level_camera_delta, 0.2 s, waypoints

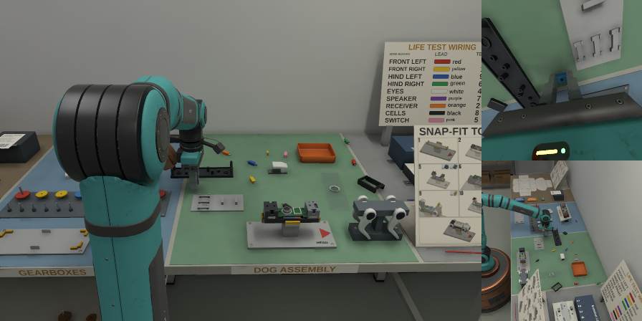R -138 590 922, 0 100 0, -7 0 -100, 19. Camera 616, 0 48 87, 100 0 0

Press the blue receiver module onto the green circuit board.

R507455494500500500497
